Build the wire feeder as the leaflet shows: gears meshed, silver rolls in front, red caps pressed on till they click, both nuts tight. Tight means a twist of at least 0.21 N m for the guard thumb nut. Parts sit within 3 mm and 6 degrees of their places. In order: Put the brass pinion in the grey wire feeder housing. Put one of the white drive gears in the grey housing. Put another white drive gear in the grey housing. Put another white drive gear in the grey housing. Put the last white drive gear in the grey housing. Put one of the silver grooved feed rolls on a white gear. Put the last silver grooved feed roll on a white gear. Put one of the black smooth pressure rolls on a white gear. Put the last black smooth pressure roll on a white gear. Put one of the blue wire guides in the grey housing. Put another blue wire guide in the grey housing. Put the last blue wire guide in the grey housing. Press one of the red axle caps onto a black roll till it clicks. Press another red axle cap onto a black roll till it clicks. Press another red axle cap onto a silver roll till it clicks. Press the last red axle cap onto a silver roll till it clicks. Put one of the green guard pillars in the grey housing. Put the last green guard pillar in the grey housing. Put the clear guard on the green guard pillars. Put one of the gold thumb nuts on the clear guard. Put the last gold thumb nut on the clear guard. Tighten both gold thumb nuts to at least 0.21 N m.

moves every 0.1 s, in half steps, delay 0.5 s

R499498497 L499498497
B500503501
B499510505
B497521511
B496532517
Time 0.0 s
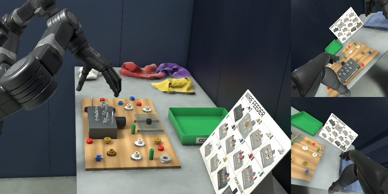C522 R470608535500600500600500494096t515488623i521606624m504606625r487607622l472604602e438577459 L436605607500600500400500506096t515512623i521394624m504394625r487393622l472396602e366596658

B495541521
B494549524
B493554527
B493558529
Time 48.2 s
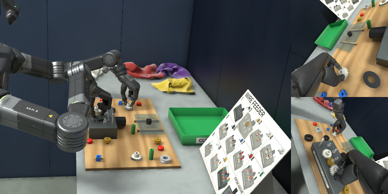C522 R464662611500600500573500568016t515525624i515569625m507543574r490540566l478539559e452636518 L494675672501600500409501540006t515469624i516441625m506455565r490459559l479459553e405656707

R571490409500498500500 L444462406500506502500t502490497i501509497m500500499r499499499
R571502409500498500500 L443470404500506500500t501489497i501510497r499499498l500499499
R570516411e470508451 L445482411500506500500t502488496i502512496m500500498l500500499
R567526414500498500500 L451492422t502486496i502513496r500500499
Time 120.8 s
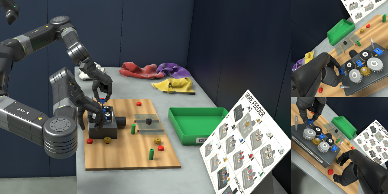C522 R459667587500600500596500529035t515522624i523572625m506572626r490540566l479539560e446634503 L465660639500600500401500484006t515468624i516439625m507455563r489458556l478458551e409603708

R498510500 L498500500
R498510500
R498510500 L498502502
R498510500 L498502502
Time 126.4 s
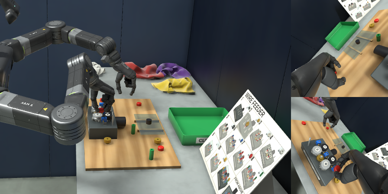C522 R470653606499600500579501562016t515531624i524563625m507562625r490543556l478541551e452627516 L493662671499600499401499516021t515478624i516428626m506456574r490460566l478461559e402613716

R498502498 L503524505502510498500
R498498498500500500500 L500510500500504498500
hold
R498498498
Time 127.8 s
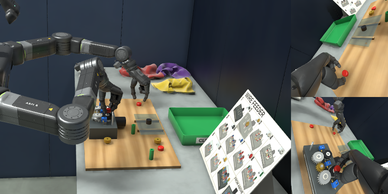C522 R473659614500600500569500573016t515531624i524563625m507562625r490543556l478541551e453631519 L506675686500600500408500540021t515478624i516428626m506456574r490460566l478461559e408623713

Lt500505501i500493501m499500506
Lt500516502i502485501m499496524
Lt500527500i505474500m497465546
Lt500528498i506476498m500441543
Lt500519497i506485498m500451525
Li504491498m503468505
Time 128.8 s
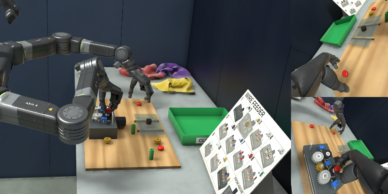C522 R474659613500600500569500573016t515531624i524563625m507562625r490543556l478541551e453631519 L506674685500600500408500540092t515509624i522399625m505406626r490460566l478461559e408623712

L498504498t500485501i500511501m500512500
R497500495 L498508498t500488500i500514501m500512500
R497502495 L498506500t500490500i500512500m500512500
R498504498 L498504498t500489500i500511500m500512500
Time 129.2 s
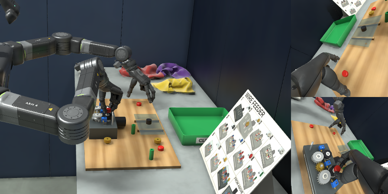C522 R474659613500600500569500573016t515531624i524563625m507562625r490543556l478541551e453631519 L506674685500600500408500540096t515511623i524394624m507394625r490460566l478461559e408623712

R498506500 L498502498t500485500i500511500m500512500
R498506500 L498502498t500487500i500512500m500512500
R498506498 L498502500t500491500i500512500m500512500
R498506498 L498502498t501499500i500501500m500502500
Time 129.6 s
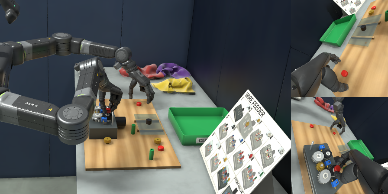C522 R473659613500600500569500573016t515531624i524563625m507562625r490543556l478541551e453631518 L506676685500600500408500540072t515496624i524410626m507409625r490460566l478461559e408623712

L497502497t501493498i500504499m500504499r500500498l501500498
L498502498t500498500i500503500m500502500r500500501l501500500
L498502500t500497499m500504499r500499500
L498502500t500502501i500501501m500501501r500500501l500500501
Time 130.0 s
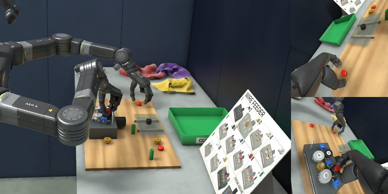C522 R473661613500600500569500573016t515531624i524563625m507561625r490543556l478541551e452632518 L506677685500600500408500540042t515481625i524424626m506424625r490460566l478461559e408624712

L497504497
hold
L498502498
L498502500
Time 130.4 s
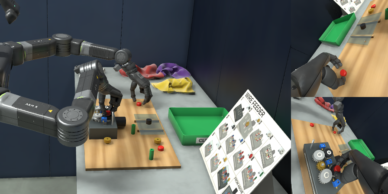C522 R473662613500600500569500573016t515531624i524563625m507561625r490543556l478541551e452633518 L506678685500600500408500539034t515477624i524428625m506428625r490460566l479461559e408624712

L498504498
L498502498
L498502498
hold
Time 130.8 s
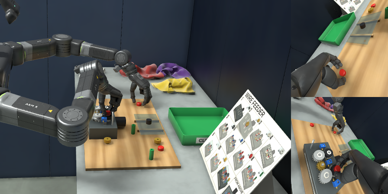C522 R473662613500600500569500573016t515531624i524563625m507561625r490543556l478541551e452633518 L506679685500600500408500540036t515479625i524428626m506428626r490460566l479461559e408625712

hold
L498498500
hold
hold
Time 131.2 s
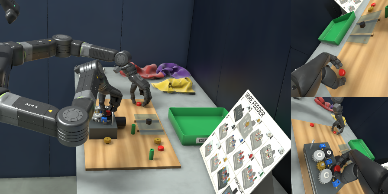C522 R473662613500600500569500573016t515531624i524563625m507561625r490543556l478541551e452633518 L506680685500600500408500540036t515479625i524428626m506428626r490460566l479461559e408625712

L498498498i500501499
Rt502513496i499493498m499495498
Rt501504499i500498499m500498499
Rt500499500i500501500m500501500 Lm500500499
Rt500499500i500501500
Rt500498500i500502500m500502500 Lt500499500
Rt500498500i500502500m500502500
Rm500502500
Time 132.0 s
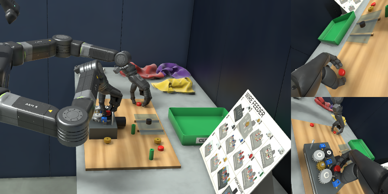C522 R473662613500600500569500573016t516531624i524563625m506562625r490543556l478541551e452633518 L506681685500600500408500539035t515479625i524429625m506428626r490460566l479461559e408626712

Rm500502500r500499501l500500501
Rr500498504l500499504 Lt499499499
R498494500r500499503l500499503
R498492500t499503500i500497500m500497500r500498509l501498508
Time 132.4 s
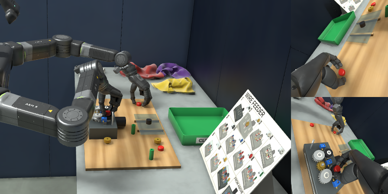C522 R473662613500600500569500573021t516528624i524565625m506564625r490543556l478541551e452633518 L506681685500600500408500540035t515479625i524429625m506428625r490460566l479461559e408626712

R498492500t499505500i500495500m500495500
Rt500505500i500495500 Lt501501500
Rt500500499i500495500 Lt501501501
Rt501508498i499497499m500497499l500500499
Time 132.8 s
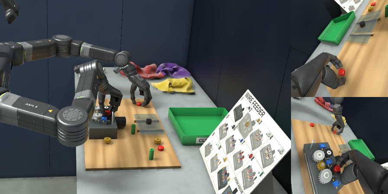C522 R473662613500600500569500573024t516527624i524566625m506566625r490542558l478541553e452633518 L506681685500600500408500540034t515478624i524429625m506428625r490460566l479461559e408626712

Rt502521493i498492497m499492496r500500497l500500497
Rt504532488i497487495m499487494l501500497
Rt504532486i497485494m499485493r500500497
Ri498484494r500500497l501501497
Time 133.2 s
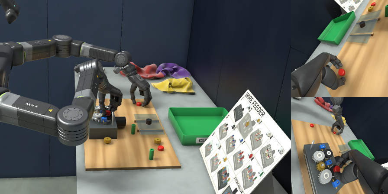C522 R473661613500600500569500573019t515529625i524563626m506563626r490540566l479539560e453632518 L506681685500600500408500540035t515478624i524429625m506428625r490460566l479461559e408626712

R498504498i498483494
R498510498t503529488r500500497
R498514498r500500497l500500498
R498518498
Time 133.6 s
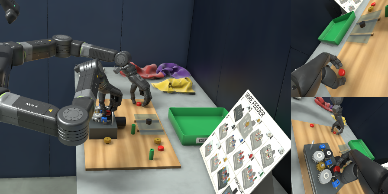C522 R473661613500600500569500573015t515532624i523563625m506561625r490540563l479539557e453632518 L506681685500600500408500540035t515478625i524429625m506428625r490460566l479461559e408626712

R498522498i497485494r500501497l500500498
R498526498
R498526498t504531487l500501498
R500498498500500500500
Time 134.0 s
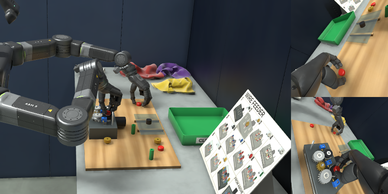C522 R473661613501600501569499573013t515533624i524561625m506561625r490540560l479540555e452633518 L506681685500600500408500540035t515478625i524429625m506428625r490460566l479461559e408626712

R500496498498500502500t504532486i497486495r499501499
hold
Rt503529488i498489496m500488494r499502499l500501500
Rt502522492i498491497m500490495 Lt499499499
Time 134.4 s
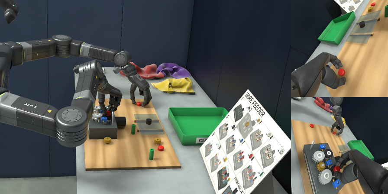C522 R473661613501600501569498573014t515531624i524561625m506560624r490541557l479540552e452633518 L505681685500600500408500540035t515478625i524429625m506428625r490460566l479461559e408626712

Rt502515495i499495498m500492496r500501501l500500501
R498498498t501510497i499498499m500495497r500499502l501499502
Rt500504499i500501500m500497499r500499503l501499503
Rr500499503l501499503
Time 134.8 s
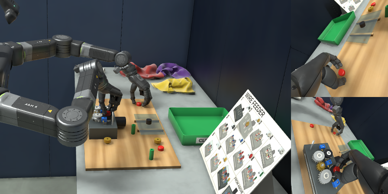C522 R473660613501600501568499573011t515534623i524559624m506560625r490542556l478541551e452633518 L506681685500600500408500540036t515479625i524429625m506428625r490460566l479461559e408626712

Ri499499500r500499503l500499503 Lt500500501
R498498498
Rt500505499r500500502
Ri500498500m500496498
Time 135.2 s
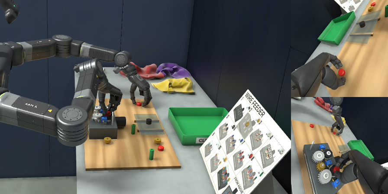C522 R473660613500600500569500573012t515533624i524560624m506561625r490542558l478541552e453632518 L506681685500600500408500540035t515478624i524429625m506428625r490460566l479461559e408626712

hold
hold
Rt500503500i500499500m500498499 Lt500494500i500504501m500504501
Rt500501500i499500500m500499500
Rt500499500i500501500m500501500 Lt500494499i500505500m500505500
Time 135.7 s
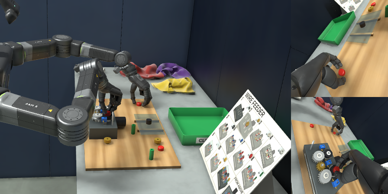C522 R473660613500600500569499573013t515533624i524560625m506560625r490541562l478540556e453632518 L506681685500600500408500540035t515478625i524429625m506428625r490460566l479461559e408626712

Rt500498500i500502500m500502500 Lt500494500i500507500m500506500
Rt500497500i500503500m500503500 Lt500495500i500507500m500506500
Rt500497500i500504500m500503500 Li500506500m500505500
Rt500493500i500508500m500508500r500500501l500500501 Lt500500499i500502499m500506499
Rr500500502l500500502 Lt500496499i500504499m500502499
Rr500499503l501499502 Lt501489497i499507498m500503498r500500499l500500499
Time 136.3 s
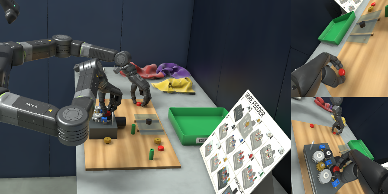C522 R473660613500600500569499573014t515532624i524561625m506561625r490541562l478540556e452632518 L506681685500600500408500539024t515472624i524433626m506432625r490460566l479461559e408626712

Rr500499503l501499502 Lt502481495i499509498m499505498r500500497l501500497
Lt502479494i498510497m499507497
Rl500500501 Lr500500497l501499497
Lt503482494i498511496m500508497r500500497l501500497
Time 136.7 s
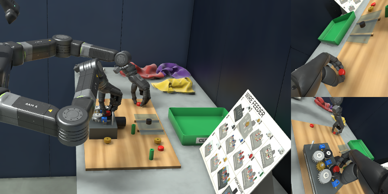C522 R473660613500600500569499573026t515526624i524567625m506567625r490541563l478540556e452632518 L506681685500600500408500540019t515472625i524438626m507438626r490460566l479461559e408626712

hold
R498490498 L498490498r500500497l500500498
R498476498 L497474495500502500500
R510460492t500498500i500502500m500502500 L490452488500504500500m500507497r500499497l500499498
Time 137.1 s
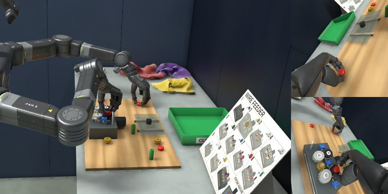C522 R473660613501600500569499573031t515524624i524570625m506570625r490540566l479539559e452632518 L506681685500600500408500540016t514469624i524438626m506438625r490460563l479461557e408626712

R533450478 L481438473500506500500
R557450463m500501500 L468436456500506500500
R578462449500500502500 L458438438500506500500r500499498l500499499
R588478443 L450446426500506500500e486466509
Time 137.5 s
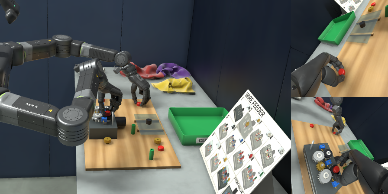C522 R473659613500600500569499573032t515524624i524570625m506570625r490540566l478539559e453632518 L506680685500600500408500540016t514469624i525439626m506439625r490460560l479461554e408625712

R595490438 L446456419500506500500
R595500438 L444462417500506500500t504482494r499498499l500499499
R595510440 L443468414500506502500
R592522442 L443472414500506502500
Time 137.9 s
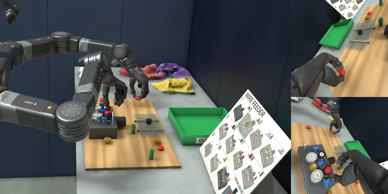C522 R481650608500600500569500573035t515522624i524572625m506572625r490540566l478539559e452627516 L501668679500600500410500543016t514469624i525439626m506439625r490459558l479460552e405620715

R588534443e500508502 L443478414500506500500
R583548446 L441482414500506500500
R576562453 L439486413500506500500
R557570463 L444494418500506502500e515484485
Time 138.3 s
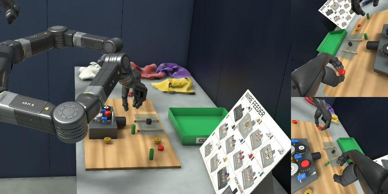C522 R501649597499600500568501573035t515522624i524572625m506572625r490540566l478539559e451628513 L491660663501600500412501547016t515469624i525438626m506439625r490458556l478458551e403614716

R538572475 L451500430500506502500e518486481
R519564486 L462506447500506500500e515492485
R507554495 L475516466500506500500e513500488
R500532500 L487518483e507510497
